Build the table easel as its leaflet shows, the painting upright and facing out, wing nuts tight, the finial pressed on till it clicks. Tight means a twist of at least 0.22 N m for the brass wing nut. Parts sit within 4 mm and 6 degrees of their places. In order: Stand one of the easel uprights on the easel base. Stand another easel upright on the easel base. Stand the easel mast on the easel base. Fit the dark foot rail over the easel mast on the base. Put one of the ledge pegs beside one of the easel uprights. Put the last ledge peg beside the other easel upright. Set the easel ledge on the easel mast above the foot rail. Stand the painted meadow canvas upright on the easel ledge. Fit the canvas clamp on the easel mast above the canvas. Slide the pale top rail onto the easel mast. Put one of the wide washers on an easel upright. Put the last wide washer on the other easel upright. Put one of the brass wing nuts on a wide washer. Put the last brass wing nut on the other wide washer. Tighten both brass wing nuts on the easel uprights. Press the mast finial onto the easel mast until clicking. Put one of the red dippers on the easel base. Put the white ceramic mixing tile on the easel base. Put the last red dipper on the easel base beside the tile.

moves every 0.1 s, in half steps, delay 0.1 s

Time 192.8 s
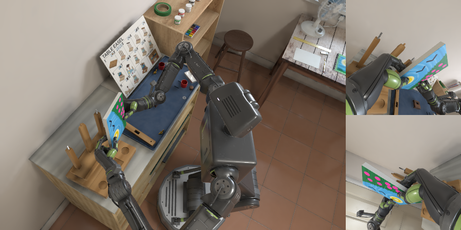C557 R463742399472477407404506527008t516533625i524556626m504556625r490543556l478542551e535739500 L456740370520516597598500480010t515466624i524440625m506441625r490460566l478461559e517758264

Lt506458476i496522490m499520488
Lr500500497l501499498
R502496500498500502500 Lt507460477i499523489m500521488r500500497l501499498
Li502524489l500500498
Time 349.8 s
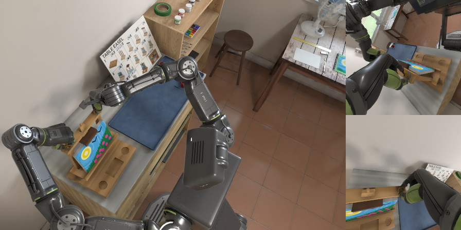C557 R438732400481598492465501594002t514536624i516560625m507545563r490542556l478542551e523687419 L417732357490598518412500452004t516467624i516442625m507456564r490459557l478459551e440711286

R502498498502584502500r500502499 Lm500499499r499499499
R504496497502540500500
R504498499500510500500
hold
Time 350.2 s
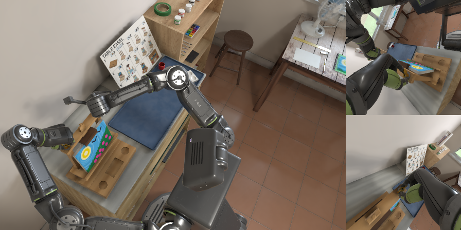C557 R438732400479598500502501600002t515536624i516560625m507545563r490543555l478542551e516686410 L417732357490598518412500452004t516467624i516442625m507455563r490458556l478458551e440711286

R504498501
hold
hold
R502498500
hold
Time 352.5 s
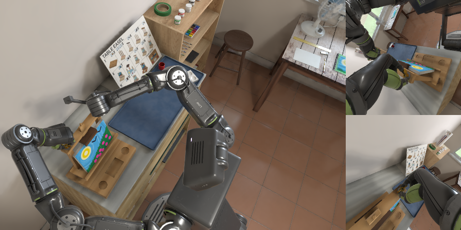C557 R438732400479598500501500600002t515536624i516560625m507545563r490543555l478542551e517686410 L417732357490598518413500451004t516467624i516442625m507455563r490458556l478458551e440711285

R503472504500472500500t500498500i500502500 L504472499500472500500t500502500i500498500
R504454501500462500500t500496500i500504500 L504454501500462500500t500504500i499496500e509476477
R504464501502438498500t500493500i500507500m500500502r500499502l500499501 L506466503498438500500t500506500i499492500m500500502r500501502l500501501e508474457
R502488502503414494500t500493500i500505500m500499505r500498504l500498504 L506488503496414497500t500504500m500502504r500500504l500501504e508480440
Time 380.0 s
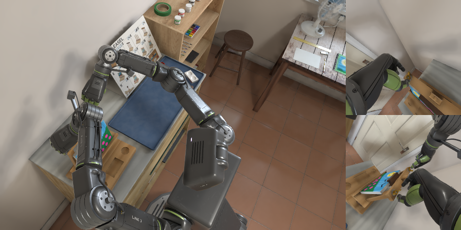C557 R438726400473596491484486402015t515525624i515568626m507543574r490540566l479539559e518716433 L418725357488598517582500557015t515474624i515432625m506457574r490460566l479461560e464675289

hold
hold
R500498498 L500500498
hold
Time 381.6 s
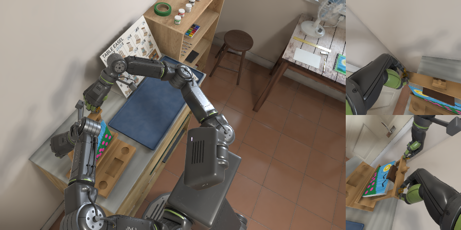C557 R438732401480598501432486428004t513532624i516559626m507544574r490540565l479539559e528716441 L418733357499598518600500506006t516467624i515435625m506457574r490460566l479461560e457681274

R498500498482598482500t505512496m500500497r500500497l501501497 L500498500488598502500t499491497i501510497m500500497r500500497l500500498e470546441
R500500500480598483500t505513496i502487495m500500497r500500497l501501498 L500498502486600504500t500487496i502514496l501500497
R502500502476598485500m500500497r500500497l500500498e501448480 L502498502485600508500m500500497r500500497
R502498500472600488500i502488496m500500497r500500497l500500498 L502498500486600514500t500490497m500500497r500500497l501500497
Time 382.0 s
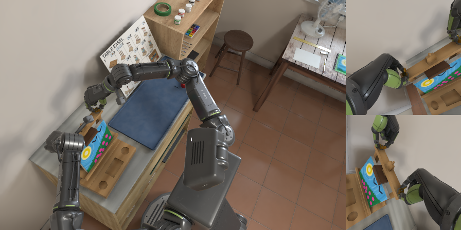C557 R438732401492600495400492495002t513533624i516558625m507544569r490540561l479540555e531705439 L417733357505600505577500436002t516464623i515439625m506457571r490460563l479461557e450691264

R504498499473602491500 L504498499488602518500t500494498i501506498m500500497r500500497e475546493
R504500499473604493500m500500497r500501497l500501498 L506498499490602519500t500496499i501505499m500500497r500500497l500500498
R506500497475606497500e472460457 L506498499494604519500t499497499i500503499m500500497r500499497l500500498
R506498497480606499500m500500497l500501498 L504498497498606518500m500500497l500499498
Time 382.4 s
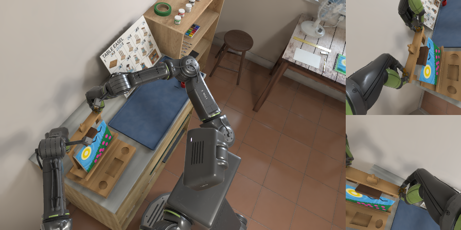C557 R438732401487597481426503568002t513533624i516558625m507544566r490541558l479541553e528697432 L417733356491600499511500401003t517465624i515438625m506456567r490460559l479461554e445701263

R504498497484608500500m500500497r499501498e456466439 L503500496502606516500m500499498e476540535
R503498496486608500500 L503500496504604514500r499498500l500499500
R503498496490608497500 L504498497503606510500
R502498498493606493500t506513496m500501499r500502499l500501499e430496410 L502498500503606506500r500499500e490516596
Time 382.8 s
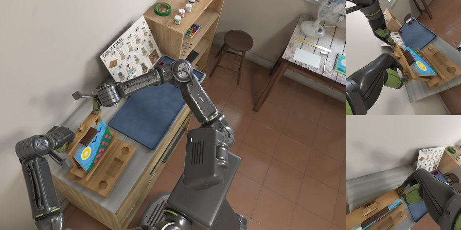C557 R437732401473595488498512599003t513533624i516558625m507544563r490542556l478541551e518691418 L417733356485598512436500423003t516465624i515438625m506455565r490458558l479460553e440710274

R502498498495582493500 L502498500502582502500t500495499i501505499
R503498496497540496500 L504498499502538502500t500494499i501506499m500500499r500500499l500499499
L506498501500510502500t500493498i501507498r500499498
R506498497498500498500 Lt500491497i501508497m500500498l500499498
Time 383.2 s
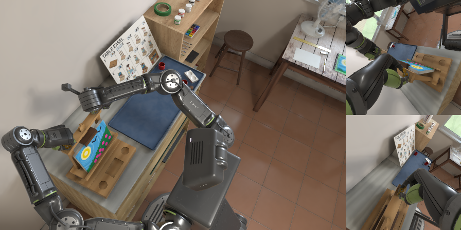C557 R437732401473596496535513593003t513533624i516557625m507545563r490543556l478542551e511692408 L417733356490598519412501452003t516465624i516439625m507455564r490458557l478459553e440710284

L504498499498500500500t500489496i501509497
L504498499
Lt500488496
Rt507513496 Lt500489497
Lr499500499
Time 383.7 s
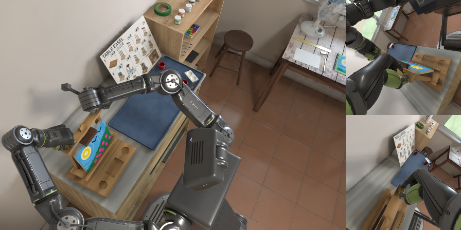C557 R437732401474596496535514593003t513533624i516557625m507545563r490543556l478542551e511692408 L417733357491598518412501452002t516465624i516439624m507455563r490457556l478458551e440710284

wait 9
Lt501489496
hold
hold
hold
R504498497500490502500t505511497i501491497 L504498499500488502500t501491497i501507498
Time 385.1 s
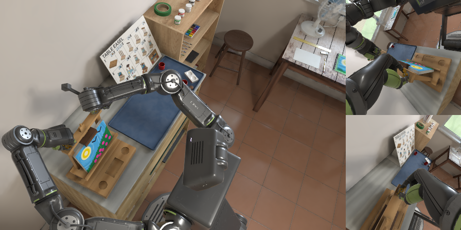C557 R437732401474596496535514593003t515533624i516557625m507545563r490543556l478542551e511692408 L417733357491598518412501452002t516465624i516439624m507455563r489457556l478458551e440710284

R504494499500480502500t502504499i500497499 L504494501500474502500t500497499i500503499
R504474499501472504500t500499500i500501500 L506474501500466500500t500501500i500499500
R504456501501462504500t499497500i500503500 L506454501500460500500t501503500i500497500
R504466503503436504500t499494500i500503499e540486541 L506464501498438498500t500504500i500495500e511470460
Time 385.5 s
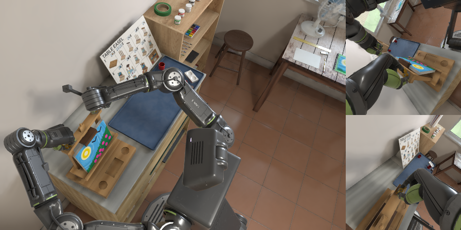C557 R437729400473596492518513597004t515533624i516559625m507545563r490543556l478542551e515689413 L417729357487598516423500436004t516466624i516439624m507455563r489457556l478458551e441708278

R503488504507412505500t500494500i500508500m500500502r500499502l500499501e551502564 L504488503495414495500t500507500m500500502r500501502l500501501e513472442
R503498504510400503500i499507500m500499507r500498506l501498505e550518570 L503498506495402493500m500503504r501503503l500500503e515472446
R501500504512398500500m500499505r500498504l500498504 L501500506496400488500t499504501i499498501m500500506r500502506l500501504
R498498502516400500500m499499504r500497504l501498505 L499498504500402484500m500500506r500501504l501503504e522464471
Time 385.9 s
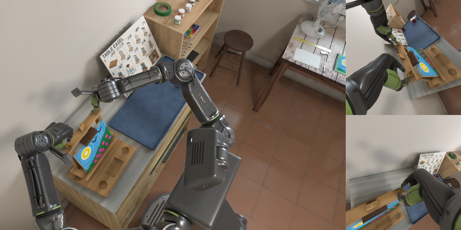C557 R437726400481596482454507588014t515526624i515567625m507544567r490542560l478540554e526692427 L417726357486599503478499403012t516472624i516434624m507457566r490459558l478459553e444701267

R500498500520400499500m499500502r500498504l501499504 L498498500504402483500t499501500m500500505l501502505
R501498496524400501500m500500502l501500504e519534536 L500496498506402483500m500500505r500500502
R501498496527400505500m500500502l500500502 L502496498510402483500m500500502r500500502
R503496496527402509500m500500502r500500502l500500501 L502498498514402484500m500499502r500500502l501500502e531454504
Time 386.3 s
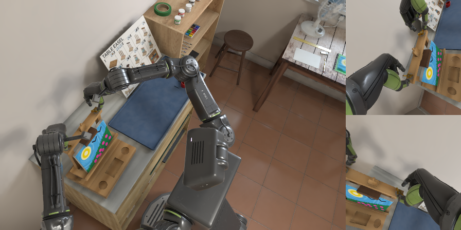C557 R437726400493599488405497532015t515526624i515568625m506544570r490539564l479539559e530700435 L417726357499600500550500413014t515474624i515432625m507457573r490460563l478461558e450692264

R506498497526400513500m500500502r500501501 L502498498514400486500i500499500r500500502
R506500497524402517500m500500502r500501501 L502496498515402490500r500500502
R506500499523402519500m500500502r500501501e487544512 L504498497516402496500r500500502e534452540
R506500501519400520500m500500502 L503498496514400498500i500501500
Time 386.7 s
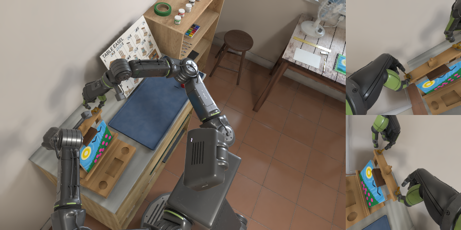C557 R437726400486599500411488457015t515526624i515568625m506543572r490540565l479539559e529710439 L417727357504599513596500471015t515474624i515432625m507456574r490460565l479461560e457681269

R506498501515402518500 L504498497510402501500i500501500e536456574
R504500501512400517500 L504498499508400501500
R502500502510406515500 L504496499504408501500e514494591
R502500500505442509500 L504498499500444502500
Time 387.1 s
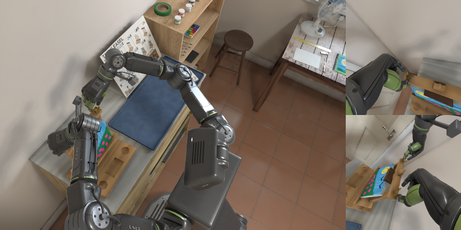C557 R438726401474596495466486407014t515526624i515568625m507543574r490540566l479539559e519717434 L417726357491598519590500544015t515474624i515432625m507456574r490460566l479461560e463675286

R501498496503480504500
L503498496500498500500
hold
hold
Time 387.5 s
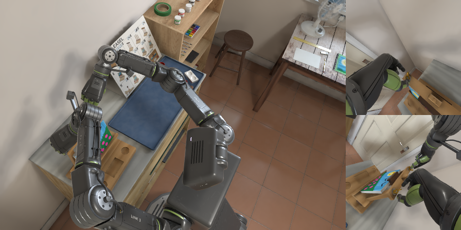C557 R438726400472596491484486402014t515526624i515568625m507543574r490540566l479539559e517717433 L417727357488598516582501558015t515474624i515432625m507456574r490460566l479461560e463675289

hold
R500516500t500504500i500496500 L502514500500496500500t500496500i500505500
R502530498 L506526497500492500500
R504526497498510498500t500504500i500496500 L506526497500504500500i500506500
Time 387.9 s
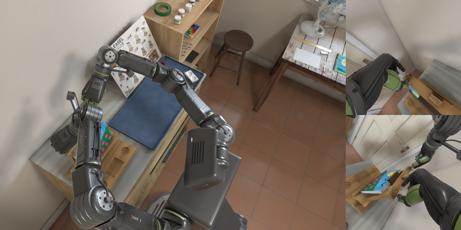C557 R438729400473596492483487402012t515528624i515566625m507543574r490540566l479539559e518719434 L417729357487598516580500559012t515472624i515435626m507456574r490460566l479461560e463676290

R504516497497524496500t500503500i500496500 L504516497500522500500t500497500i501506500
R503506496497556492500t500503500i500496500e540494529 L502506498500556498500t500497500i501506500
R503500496494588487500t500503500i501496500 L502500498497588496500t500497500
R503498496488600483500t501500500i500499500 L503498496494602499500t499499500i500504499e466536412
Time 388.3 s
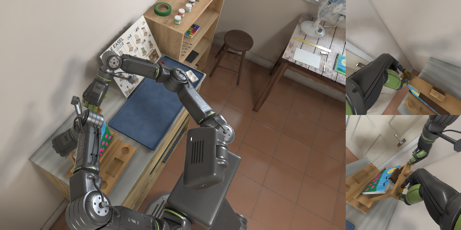C557 R438732401476597498453486413006t514531624i515562626m507543574r490540566l479539559e526718440 L418732357494598519594500533007t516469624i516439626m507456574r490460566l479461560e458679278

R499498496484600482500t502505499i501493498m500500499r500500499 L502500498490602499500t499494498i501509497m500500499r500500498l500500498
R500498498482598482500t503510497i502488496m500500497r500500497l501500497e520450495 L502500500486600502500t499490497i502515495m500500497r500500497l500500497
R500498498478598483500t503513497i502487496 L504498501486600504500t500489496r500500497l501500497
R502498500474600485500t503512497m500500497r500500497 L506498501485600508500i503515495m500500497r500500497l501500497e472546473
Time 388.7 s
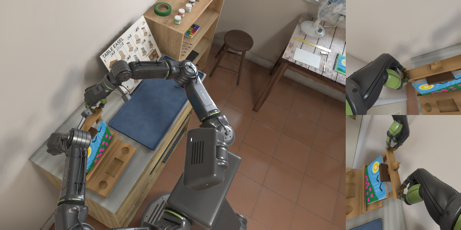C557 R438732401489599499405490471003t513533624i516559625m507543572r490540564l479539558e531708440 L417732357504599510591500459003t517466624i515440626m507456572r490460564l479461558e452689264

R504496499474600489500m500500497r500500497l501500498 L508498499486600514500t499493498m500500497r500500497
R506496499473600491500m500500497l500500498e486456470 L508498499488602516500m500500497r500500497l500500498
R504498499473600495500t504511497i501488496m500500497r500500497l500500498 L506498499492602517500i502514495m500500497r500500497l500500498
R504498499477604497500i502488496m500500497l500500498 L506498497494604517500t500492498m500500497l500499498
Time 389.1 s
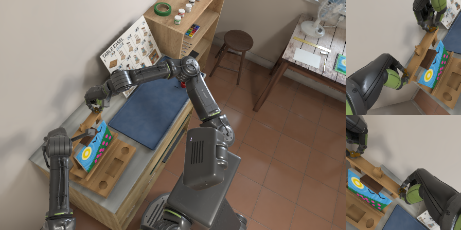C557 R438732400491598484411499545002t512534624i516559625m507543568r490540561l479539555e530699434 L417732356496600499537500407003t516466623i516441626m507456568r490460560l479461555e446699262

R506498497480606499500m500500497r500501497l500501498e463464448 L507498495498604516500t500491497m500500497r500499497l500499498e477542525
R505498495484606500500 L505498495502604514500e479536537
R506496497488608500500t505512496i501489496m500501497l500501498 L506498497504606512500t500493498i501511496m500500497l500499498
R504496497491608495500r499501498 L504498497505608509500t500497499i501507498m500499498r500499499
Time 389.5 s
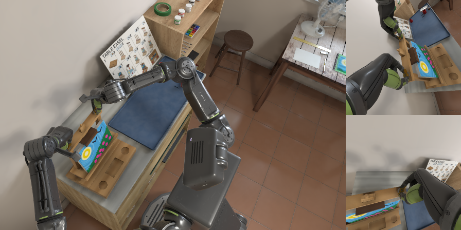C557 R438732400477596483470510595002t512534624i517558625m507544565r490541558l479540553e521692422 L417732356485599506460500408003t516466624i516441626m507456565r490459557l479460552e441708270

R502498498493606493500e431494408 L502498498505606505500t500498499i501505498r500498500l500499500e490514592
R503496496495580493500 L502498500502578502500t500497499m500500501
R505496495497536496500r500502499l500501499 L506498499500534500500r500499501
R506496497 Li501504499m500501502l501500501
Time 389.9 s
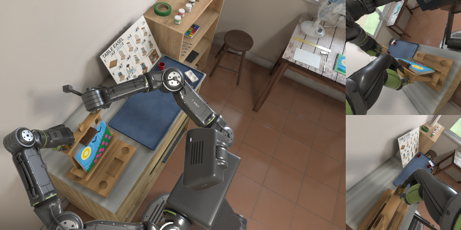C557 R437732401473596496534514593003t512533624i516558625m507545563r490542556l478541551e511691409 L417732356490598519413501451005t516468624i516442625m507455564r490458557l478459552e440710283

L506496499
Lt500494499i500505499
Lm499499499
Lt500495499i500504499
R504496499500496500500t503507498i501494498 L504498499500496502500t500498499i500502499m499500500
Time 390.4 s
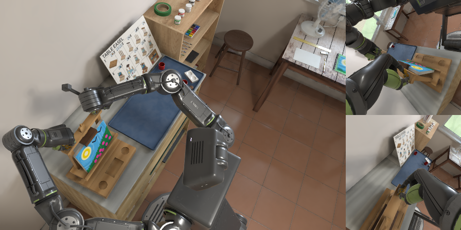C557 R437732400474596496535514593003t512533624i516558625m507545563r490543556l478542550e511691408 L417732356490598518413500452004t516468624i516442626m506455565r490457558l479459553e440710284

R504496499500488502500t500501500i500499500 L504498499500488502500t500500499i500501500m501501501
R504484499501478504500t500498500i500502500e516490512 L504488499500478500500t500502500i500498500m501501501
R504464499501470504500t500496500i500504500e522482511 L506464499500468500500t500504500i499496500
R504460501503452504500t501493500i500506500m500500502r500499502l500499501e532484526 L506458501498452500500t500506500i499491499m500500502r500501502l500501501
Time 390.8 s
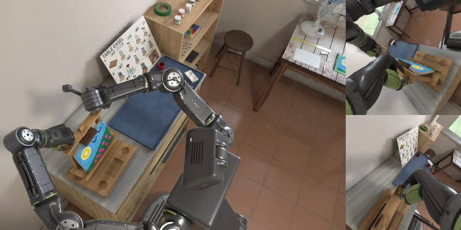C557 R437730400473596493523514596005t512532624i516560625m507545563r490543556l478542550e515689411 L417730356488598517419500441006t516470624i516440626m507456566r490457558l479459553e440708279

R503476504504424503500t502495500i499507500m500500504r500498504l501498505e543496553 L504476503497426496500t500504501m499500505r500502504l500500503
R501494506508406503500m500499504r500497505l500499504e550512570 L503494506497408494500i500495500r500501505
R501500504510400503500t502499500m500499507r500499506l501498504 L503498506497402490500t499500500m499500505r500501505l500500503
R500500502514400500500l501499504 L503498506498402486500m500501503r500501503e522466465
